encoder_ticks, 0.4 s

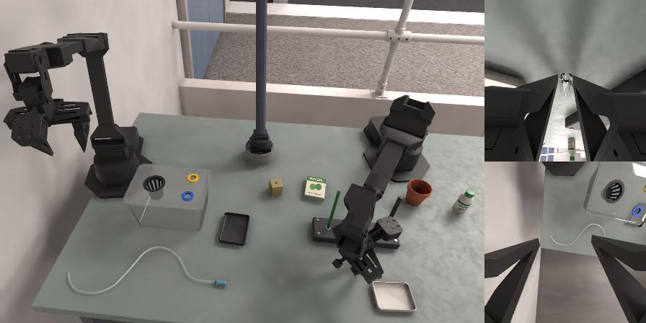R joints -1 -20 92 1 108 -4, 301 -468 319, 0 2 -100, -7 100 2, 66. L joints 39 43 66 -10 88 147, 452 198 15, -11 31 -94, -96 -29 2, 18. Camera 885 -141 808, -73 7 -68, 8 100 1
2042,1826,3090,2063,3277,2000,66,2491,2542,2794,1935,3046,3724,18

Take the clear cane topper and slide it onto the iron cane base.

2043,1826,3090,2066,3277,2001,66,2491,2542,2794,1934,3051,3725,10
